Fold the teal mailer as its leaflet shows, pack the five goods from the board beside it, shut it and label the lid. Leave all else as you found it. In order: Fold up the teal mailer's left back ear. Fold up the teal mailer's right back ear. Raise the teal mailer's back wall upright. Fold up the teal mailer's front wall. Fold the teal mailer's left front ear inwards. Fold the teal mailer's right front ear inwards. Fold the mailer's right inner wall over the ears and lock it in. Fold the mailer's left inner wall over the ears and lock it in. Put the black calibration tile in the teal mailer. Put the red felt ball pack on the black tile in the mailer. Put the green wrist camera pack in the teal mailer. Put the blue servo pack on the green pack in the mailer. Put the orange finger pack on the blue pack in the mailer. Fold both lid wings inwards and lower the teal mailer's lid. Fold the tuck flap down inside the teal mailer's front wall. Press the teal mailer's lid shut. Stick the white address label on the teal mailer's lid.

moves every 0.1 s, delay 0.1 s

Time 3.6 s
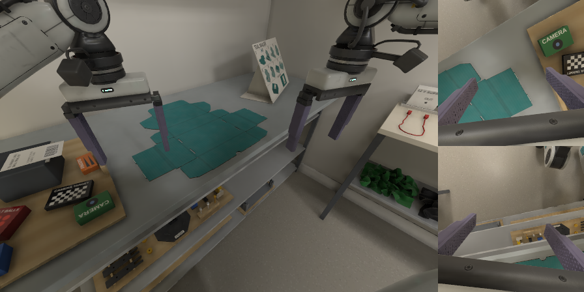C538 R560561330500600500406500465128e613495277 L452562320500600500406500465128e410526266 E480538

hold
R500498500 L500498500
R500493500e500493500 L500493500e500493500
R500486500e500485500 L500486500e500486500
R500480500e500480500 L500480500e500480500
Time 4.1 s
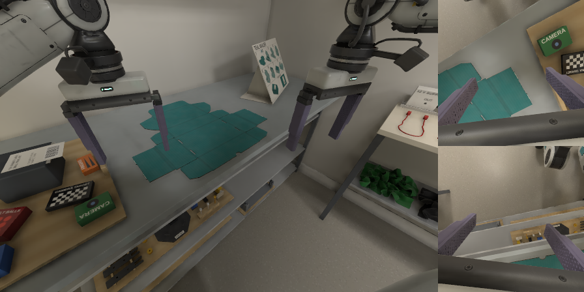C538 R560560330500600500406500465128e613496277 L452562320500600500406500465128e410527266 E480538

R500476500e499478500 L500476500e501477500
R500474500e499478499 L500474500e501476500
R500478500e500480500 L500479500e500480500
R500480500e500480500 L500480500e500480500
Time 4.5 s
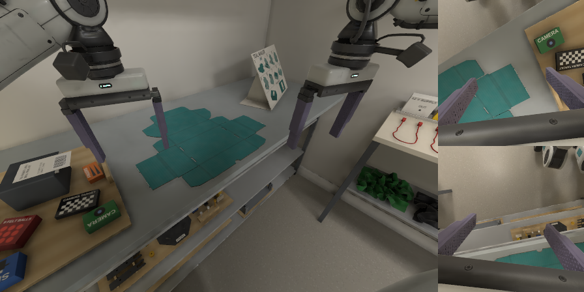C538 R560559330500600500406500465128e613494277 L452560320500600500406500465128e411525266 E480538

R500480500e500479500 L500480500e500480500
R500480500e500479500 L500479500e500479500
R500481500e500480500 L500480500e500480500
R500482500e500481500 L500481500e500481500
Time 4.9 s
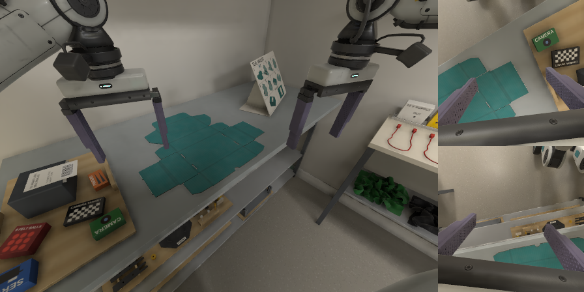C538 R560559330500600500406500465128e613495277 L452560320500600500406500465128e411526266 E480538

R500480500e500481500 L500481500e500481500
R500480500e500481500 L500481500e500481500
R500481500e500481500 L500481500e500481500
R500483500e500481500 L500483500e499482500
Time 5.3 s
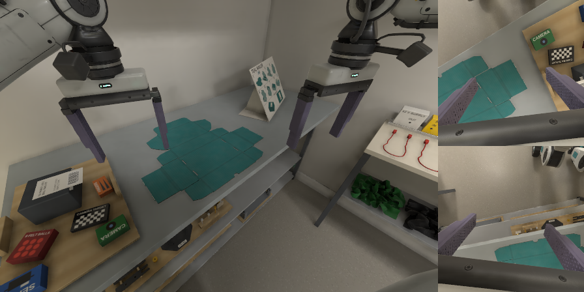C538 R560559330500600500406500465128e613495276 L452560320500600500406500465128e411526266 E480538

R500487500e501482501 L500487500e498484500
R500493500e501489501 L500493500e498491500
hold
hold
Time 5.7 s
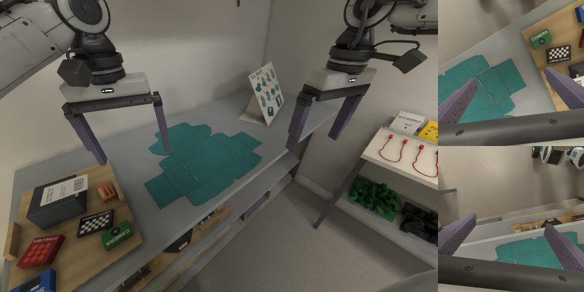C537 R560561330500600500406500465128e613495277 L452562320500600500406500465128e410526266 E480538

hold
hold
hold
hold
L501502502501500500500
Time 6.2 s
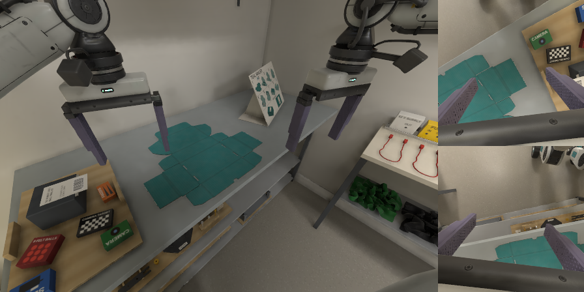C538 R560561330500600500406500465128e613495277 L452562320500600500406500465128e410526266 E480538

L502504505503499500500
L503507508505498500500
L505509511507498500500
L507511513510498500500
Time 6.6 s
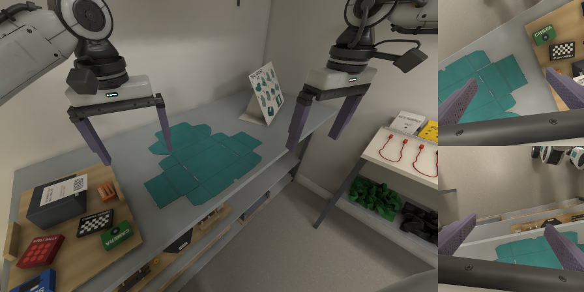C538 R560561330500600500406500465128e613495277 L453564323500600505407502464128e410527266 E480538

L510512516512498499500
L513512518513498498500
L515511519515498497500
L519510519517498496500e494519498
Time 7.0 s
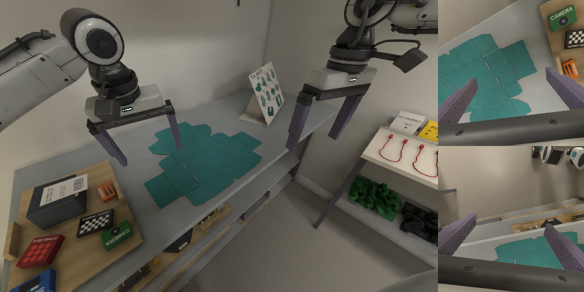C538 R560561330500600500406500465128e613495277 L458570330501597523408511462128e408532265 E480538

L524507519519499494500e495522496
L528504520520499490500e493523495
L523502522520496486500e488521491
L512504524518492483500e484522487
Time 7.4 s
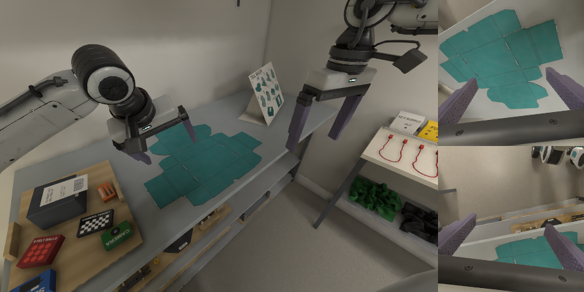C538 R560561330500600500406500465128e613495277 L468572339511586550412532465128e405540264 E480538

L503503525516489480500e480520483
L498504523515489478500e479521480
L497503519514491477500e479521478
L497502513513493476500e480521476
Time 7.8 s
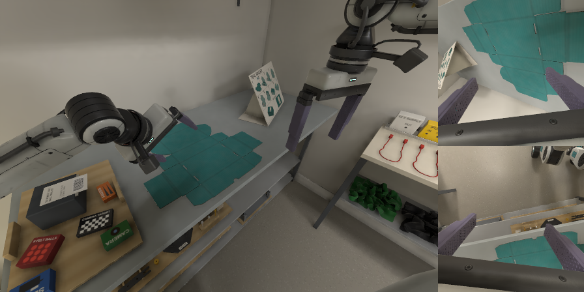C538 R560561330500600500406500465128e613495277 L470574349524566571433564464128e398550257 E480538

L499500506512495475500e480519474
L502499499512499476500e480517472
L506492494514504479500e482513473
L511474494521510490500e486505480
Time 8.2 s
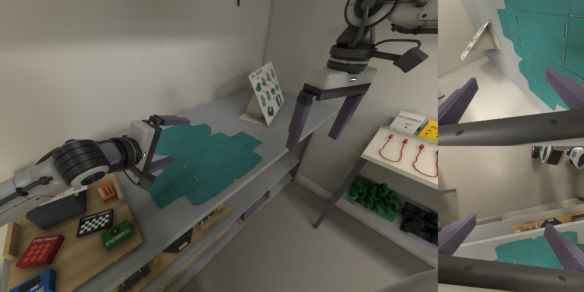C538 R560560330500600500406500465128e613495277 L470574351540540583462589475128e389558246 E480538

L517451497533516507500e491493491
L524437495543521522500e494484499
L531439484548523530500e496480503
L535453471548524533500
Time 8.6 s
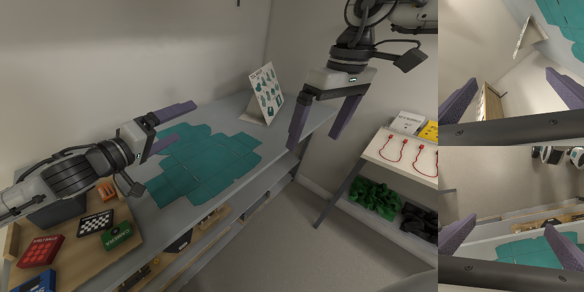C538 R560561330500600500406500465128e613495277 L480549347563500578447573543128e384554242 E480538

L536472461546525535500
L533492456543526537500e497479502
L526512454540526538500
L515530455536526539500
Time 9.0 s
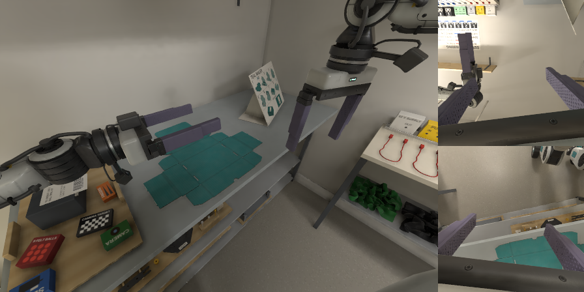C538 R560560330500600500406500465128e613495277 L493543331587499550450505586128e383547242 E480538

R500500500 L503543459532526539500e499480501
Re501502500 L490551464528526539500e499483500
L476556471524525539500e499483500
L463556478521523539500e500481500
